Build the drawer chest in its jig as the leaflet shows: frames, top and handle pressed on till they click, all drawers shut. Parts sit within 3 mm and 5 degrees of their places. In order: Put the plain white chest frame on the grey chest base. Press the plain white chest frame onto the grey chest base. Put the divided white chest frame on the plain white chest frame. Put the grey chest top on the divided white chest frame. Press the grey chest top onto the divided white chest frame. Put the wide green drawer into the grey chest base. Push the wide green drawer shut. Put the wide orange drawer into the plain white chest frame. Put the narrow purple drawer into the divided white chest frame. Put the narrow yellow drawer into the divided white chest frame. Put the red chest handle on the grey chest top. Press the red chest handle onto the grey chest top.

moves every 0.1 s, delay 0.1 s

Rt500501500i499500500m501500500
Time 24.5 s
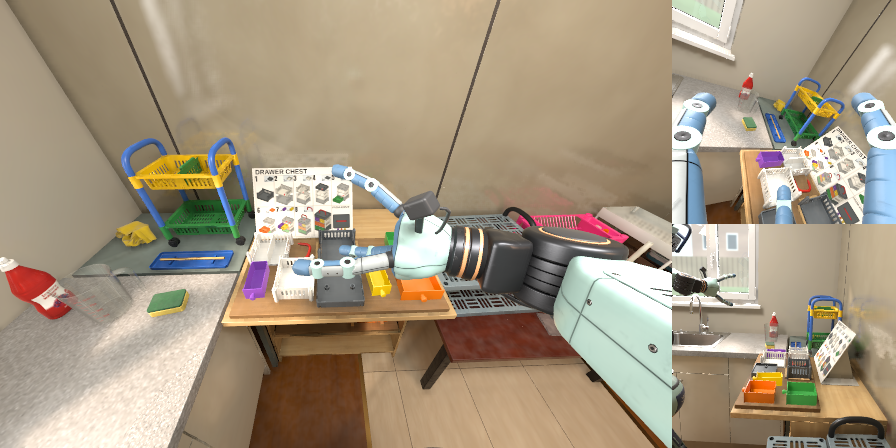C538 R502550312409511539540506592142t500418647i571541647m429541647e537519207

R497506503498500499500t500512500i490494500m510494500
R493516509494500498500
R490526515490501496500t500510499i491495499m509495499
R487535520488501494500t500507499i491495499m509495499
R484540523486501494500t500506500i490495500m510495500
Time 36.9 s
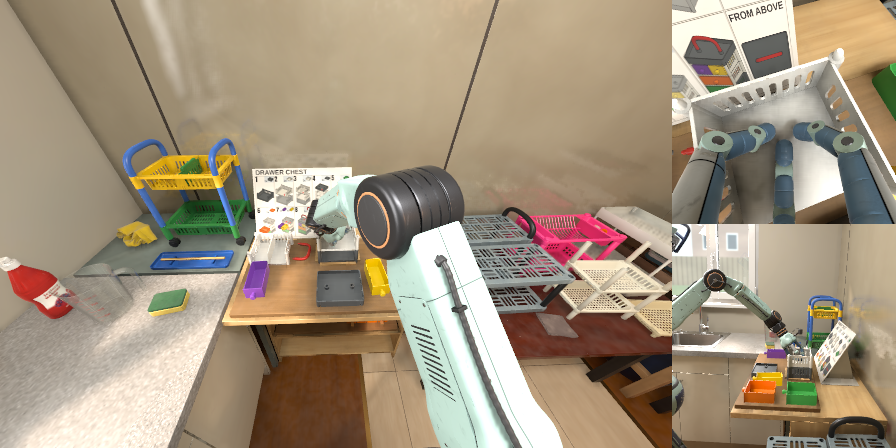C538 R504635410518578560571532438017t500481646i517510647m490505645e524538308

R493481505503498496500
R482469500504495495500
R473461497504492494500m473515501
R467460497504490494500m503498500
R461470496504488493500m528484498
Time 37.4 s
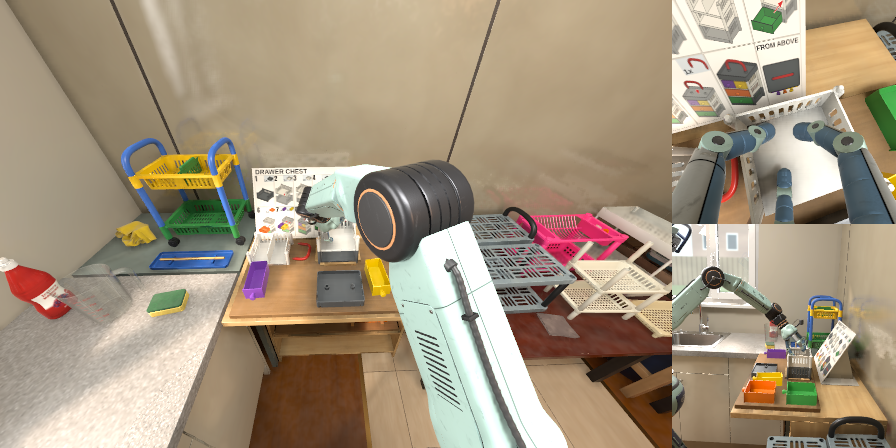C538 R496620410518574565579529446049t500481647i517510647m449530651e523534301

R456484495505486491500m532481496
R454502495505486491500m523486495
R453514495505485491500
R453521495504485491500
R454523495504485492500
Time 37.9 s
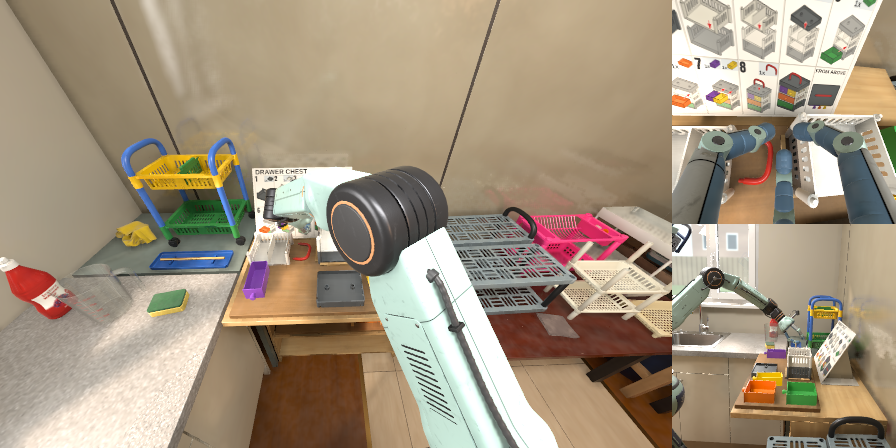C538 R471618408511565575594517471024t500481647i517510647m482510647e512539301

R455523495505485492500m501499500
R455523495505486492500
R460521496504487492500
R467518496503489494500
R475514497503491496500
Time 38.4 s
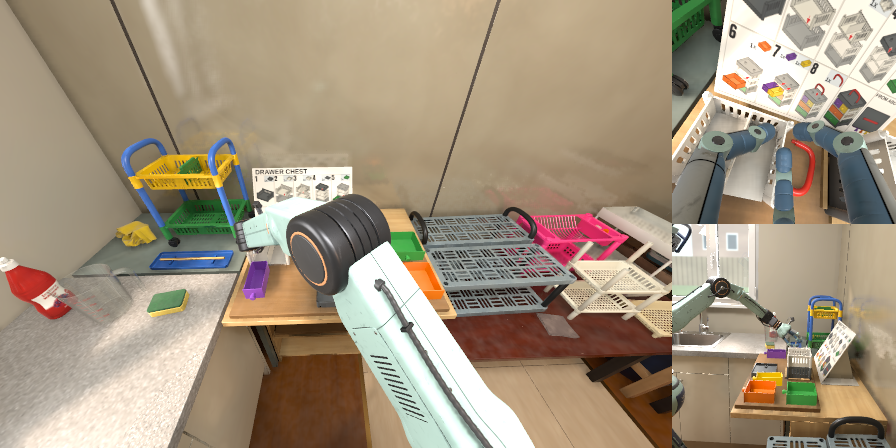C538 R448630406501559581600503497022t500481647i517510647m483509647e501550303

R482510498502494497500
R491504499501497498500
hold
R500500500
hold
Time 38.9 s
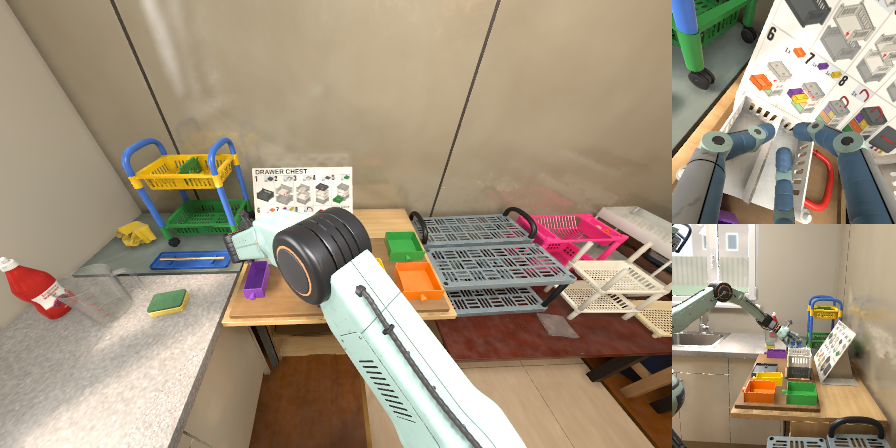C538 R441633405497557582600499505022t500481647i517510647m483509647e498552303

R500502500
R501508501499500500500
R502515501
R502520501
R501522500
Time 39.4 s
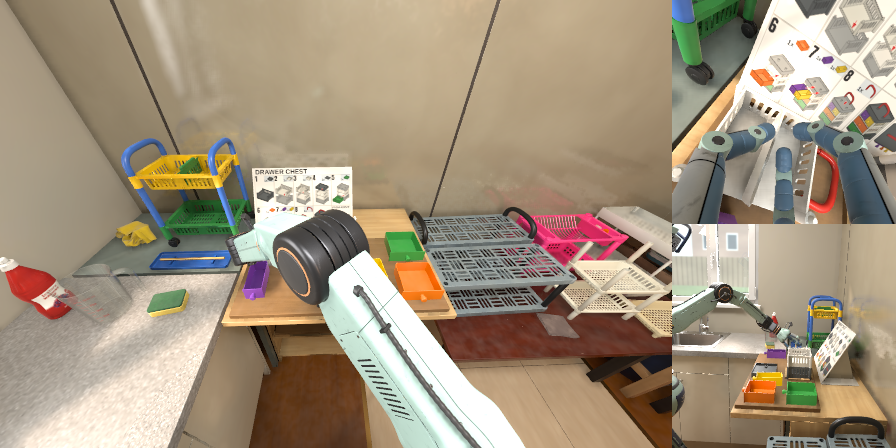C538 R442640405497557582600499504022t500481647i517510647m483509647e497555304

R500523500
R500522500
R500518500
R500514500
R500507500
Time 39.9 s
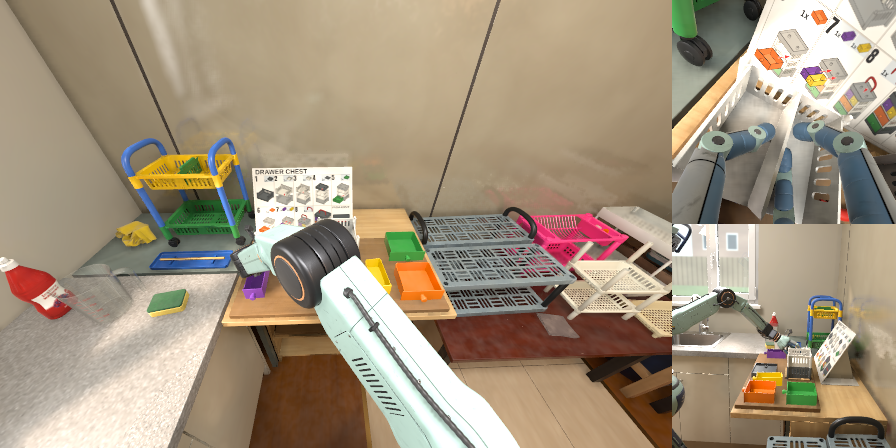C538 R441649405497557582600499505022t500481647i517510647m484509646e495561307

R500503500
hold
hold
Rt500505500i496498500m502498501
hold
R500501501500500501500t500505500i496498500m503497501
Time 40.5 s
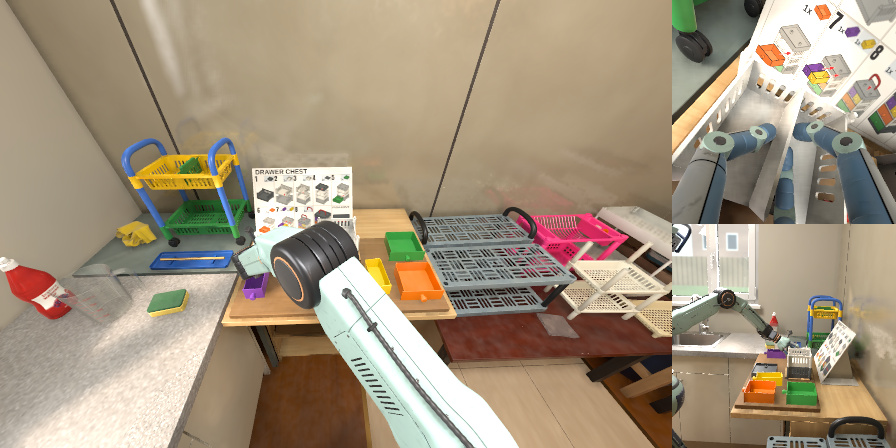C538 R441650405497557582600499505015t500485647i514508647m488508647e495561307

Rt500505500i496497500m504497500
Rt500505500i496497500m505497500
Rt500505500i495497500m505497500
Rt500500499i495497500m505497500
Rt500507496i492495495m509494494
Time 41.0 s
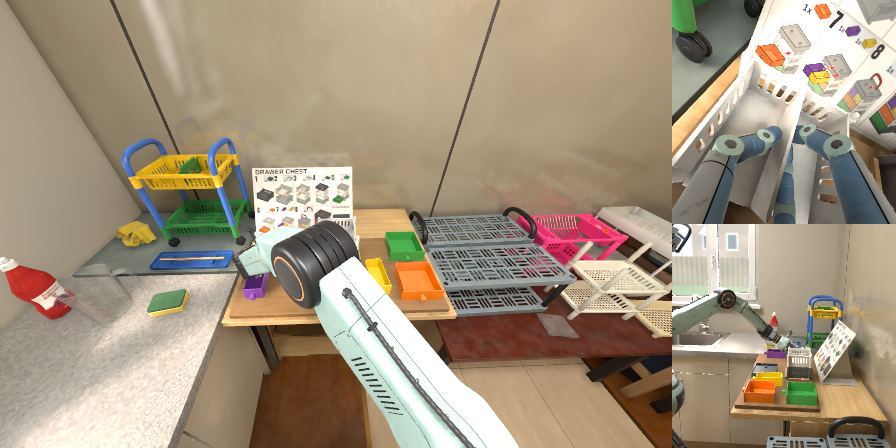C538 R442650405496557582600500505005t500489647i509506647m492505648e495561307

Rt500522486i476485480m525484478
Rt500534475i465479463m535478461
R500498499t500536471i462478456m537477456
R500489500t500534472i463478457m537477455
R500479500m537477456
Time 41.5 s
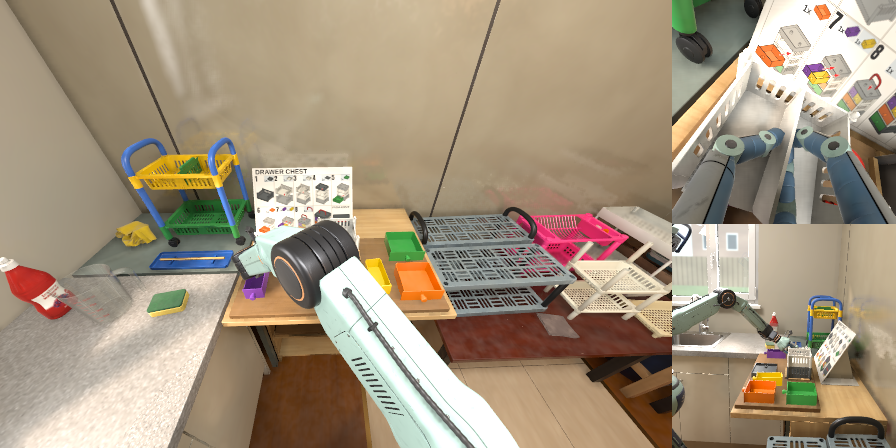C538 R442647405496557582600500505000t500492645i505504645m496505645e495560306

R500478500t500533473
R500482499i464478458
R500489500
hold
hold
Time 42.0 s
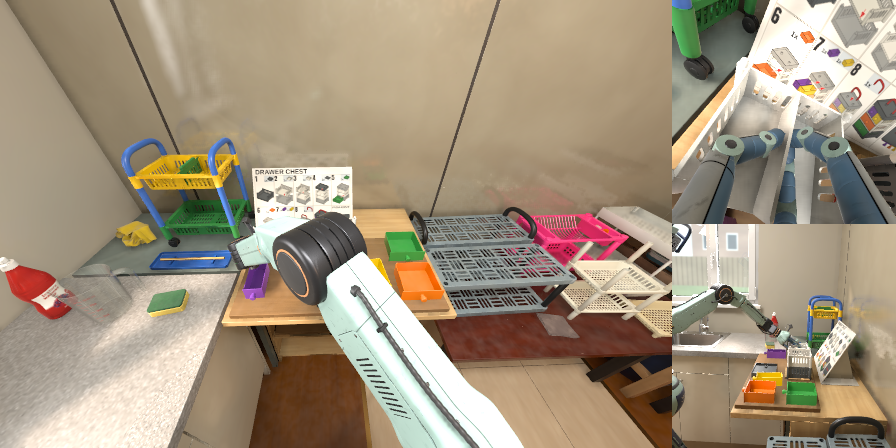C538 R441640405496557582600500505000t500493645i505505645m497505645e497556305

R508492498
R516483496500501500500
R524473494
R528468492501501500500
R531465491
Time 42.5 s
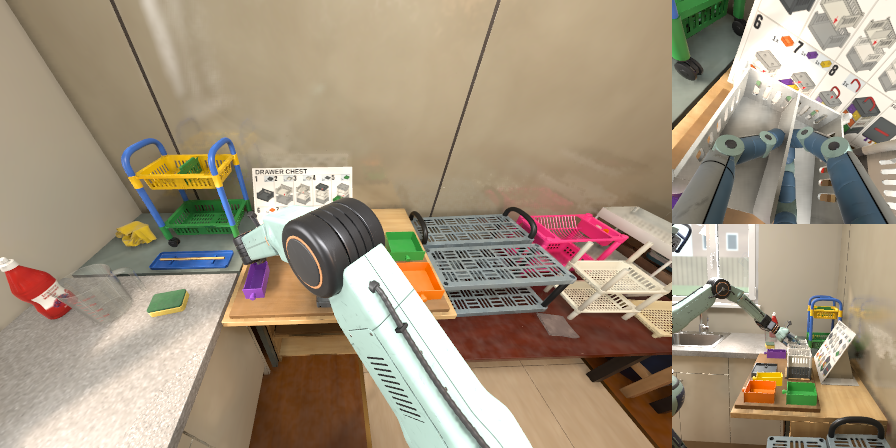C538 R453628402497556583600500504000t500493645i505505645m497505645e504545301

R532464491500501500500
R533464492500501500500
R535466493501501500500
R539470496501502500500
R541476500
